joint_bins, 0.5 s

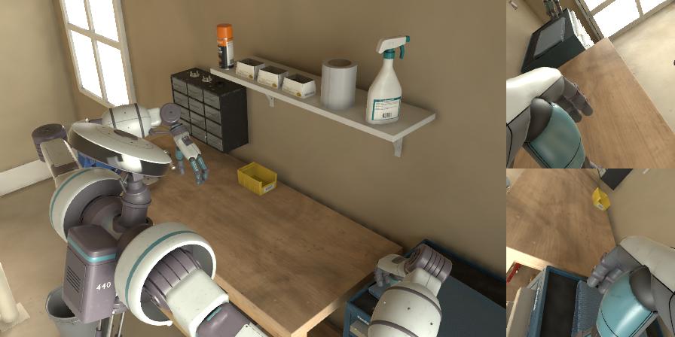R joints 33 69 -2 104 102 -76 -56, 602 -463 205, 17 3 -98, 36 93 9, 72, tips 22 12 153, 30 104 155, 6 104 154. L joints 107 84 -86 107 124 -76 -66, 537 430 245, 1 0 -100, -8 100 0, 84, tips 21 -5 153, 29 -110 155, 5 -110 155. Torso joints 515. Camera -391 -1009 1255, 57 65 -50, 74 -67 -3

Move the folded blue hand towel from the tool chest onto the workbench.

203 87 73 74 115 82 103 155 128 128 128 128 128 128 128 128 128 129 128 129 128 128 128 128 181 128 128 128 128 128 128 128 128 128 127
